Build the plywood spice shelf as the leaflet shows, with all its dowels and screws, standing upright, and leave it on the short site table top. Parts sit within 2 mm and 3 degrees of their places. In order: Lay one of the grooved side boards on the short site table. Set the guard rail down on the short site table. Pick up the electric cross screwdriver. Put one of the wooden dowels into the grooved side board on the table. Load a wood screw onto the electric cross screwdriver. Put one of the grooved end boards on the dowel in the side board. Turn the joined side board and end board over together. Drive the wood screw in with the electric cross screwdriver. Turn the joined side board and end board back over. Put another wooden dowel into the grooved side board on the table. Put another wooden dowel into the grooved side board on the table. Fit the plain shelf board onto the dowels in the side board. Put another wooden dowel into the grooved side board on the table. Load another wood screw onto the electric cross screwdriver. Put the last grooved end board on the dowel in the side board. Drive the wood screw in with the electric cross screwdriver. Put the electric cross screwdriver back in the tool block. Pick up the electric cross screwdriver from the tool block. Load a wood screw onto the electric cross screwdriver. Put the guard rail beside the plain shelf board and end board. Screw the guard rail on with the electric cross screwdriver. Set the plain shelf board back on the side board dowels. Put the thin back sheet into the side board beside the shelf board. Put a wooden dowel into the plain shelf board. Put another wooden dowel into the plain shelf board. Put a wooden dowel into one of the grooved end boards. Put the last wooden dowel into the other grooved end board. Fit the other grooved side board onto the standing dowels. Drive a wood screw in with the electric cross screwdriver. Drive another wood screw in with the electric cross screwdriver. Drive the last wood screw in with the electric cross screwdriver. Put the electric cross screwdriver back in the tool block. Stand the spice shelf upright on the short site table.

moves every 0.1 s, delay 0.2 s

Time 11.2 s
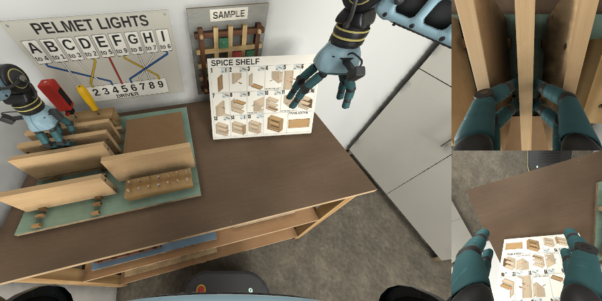C552 R559571349500600500400500500112t519434631i519566631m481566631r481434631e602528286 L368614349500600500477500597010t519512630i519486631m481486630r481513630e385546275 E500552

hold
hold
hold
L502493499
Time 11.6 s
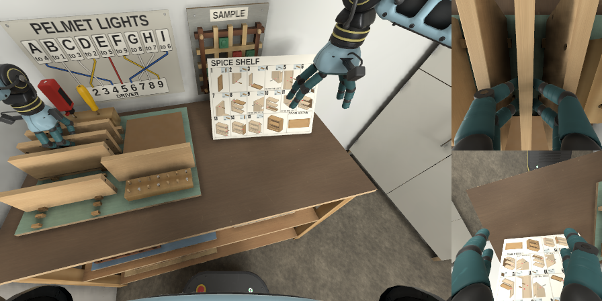C552 R559571349500600500400500500112t519434631i519566631m481566631r481434631e602528286 L368614349500600500477500597010t519512630i519486631m481486630r481513630e385546275 E500552

L502487499
L501475499
L501465499
L501453499
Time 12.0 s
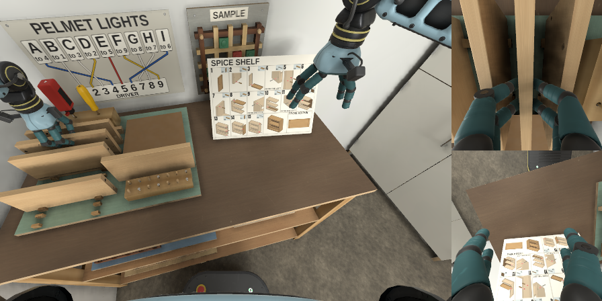C552 R559571349500600500400500500112t519434631i519566631m481566631r481434631e602528286 L368611349500600500477500597010t519512630i519486631m481486630r481513630e385545275 E500552

L502446498
L502442498
L502444498
L501452499
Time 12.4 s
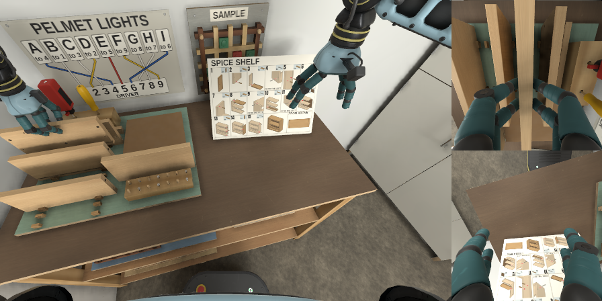C552 R559571349500600500400500500112t519434631i519566631m481566631r481434631e602528286 L368596349500600501477499597010t519512630i519486631m481486630r481513630e385541274 E500552

L502462499t500465474i500550448m500549450
L502476499
hold
hold
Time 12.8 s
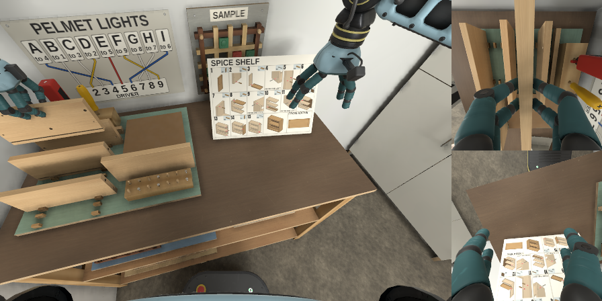C552 R559571349500600500400500500112t519434631i519566631m481566631r481434631e602528286 L368581349500600501477499597010t519512630i519486631m481486630r481513630e387536275 E500552

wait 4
L502499498
hold
hold
hold
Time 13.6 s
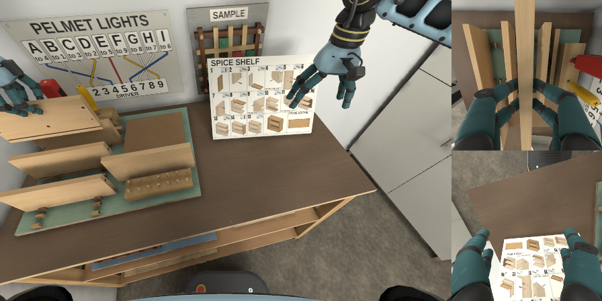C552 R559571349500600500400500500112t519434631i519566631m481566631r481434631e602528286 L368580350500600500477500597010t519512630i519486631m481486630r481513630e388535275 E500552

B500499500
B501490501
B503476502
B505461504
